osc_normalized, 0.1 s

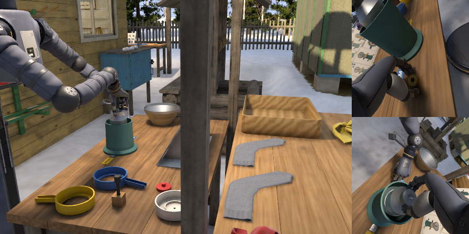R 433 142 197, 1 0 -100, 22 98 0, 38, tips 16 19 124, 24 72 125, 7 73 125, -10 43 56, -22 42 51. L 421 303 15, 0 0 -100, -21 98 0, 44, tips 15 -17 125, 24 -76 125, 6 -77 125, -10 -40 66, -22 -39 60. Base. Camera 669 -1314 614, 3 96 -29, 100 -3 -1

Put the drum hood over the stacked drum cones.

[0.001, 0.001, -0.003, 0.000, 0.000, 0.000, 0.51, -0.001, -0.025, 0.006, 0.002, 0.010, 0.004, 0.001, 0.013, 0.005, 0.000, 0.000, 0.000, 0.000, 0.000, 0.000, 0.000, 0.000, 0.000, 0.000, 0.000, 0.000, 0.23, 0.000, -0.015, 0.000, 0.000, 0.016, 0.000, 0.000, 0.013, 0.000, 0.000, 0.000, 0.000, 0.000, 0.000, 0.000, 0.000, 0.000, 0.000]
